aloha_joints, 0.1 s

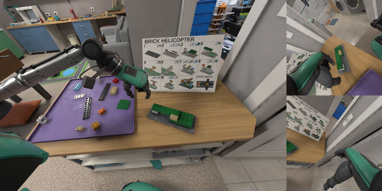R joints 76 79 -13 128 -89 107 -137, 390 -303 357, 0 1 -100, 100 -1 0, 96, tips 15 -12 123, 21 106 124, 4 106 125, -13 107 122, -28 104 102. L joints 70 74 -48 127 100 -67 -33, 436 174 162, 15 4 -99, -20 98 1, 28, tips 15 -17 125, 15 -77 125, 7 -44 74, -10 -40 66, -21 -39 60. Torso joints 167. Base. Camera 180 33 460, 63 30 -71, 36 -93 -8
[1.217, 1.294, -0.846, 2.217, 1.743, -1.163, -0.583, 0.30, 0.015, -0.017, 0.125, 0.015, -0.077, 0.125, 0.007, -0.044, 0.074, -0.010, -0.040, 0.066, -0.021, -0.039, 0.060, 1.332, 1.387, -0.228, 2.243, -1.552, 1.863, -2.392, 1.00, 0.015, -0.012, 0.123, 0.021, 0.106, 0.124, 0.004, 0.106, 0.125, -0.013, 0.107, 0.122, -0.028, 0.104, 0.102, 0.167, 0.000, 0.000, 0.000]

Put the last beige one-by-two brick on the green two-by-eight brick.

[1.120, 1.533, -0.820, 2.263, 1.916, -1.072, -0.748, 0.29, 0.015, -0.017, 0.125, 0.015, -0.076, 0.125, 0.007, -0.044, 0.074, -0.010, -0.040, 0.066, -0.021, -0.039, 0.060, 1.332, 1.388, -0.228, 2.243, -1.553, 1.864, -2.393, 1.00, 0.015, -0.012, 0.123, 0.021, 0.106, 0.124, 0.004, 0.106, 0.125, -0.013, 0.107, 0.122, -0.028, 0.104, 0.102, 0.167, 0.000, 0.000, 0.000]
